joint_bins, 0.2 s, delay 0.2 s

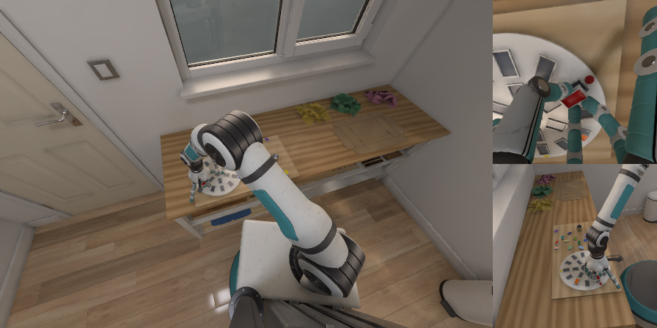R joints -53 52 92 0 36 0, 406 458 49, 0 0 -100, 60 80 0, 19, tips 0 -18 146, 106 -35 135, 11 14 147, -10 14 146, -106 -34 135. Torso joints 693. Camera 11 196 886, 54 5 -84, 9 -100 0

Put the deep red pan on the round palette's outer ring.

128 130 127 128 128 129 26 128 128 128 128 128 128 128 128 128 128 128 128 128 128 128 128
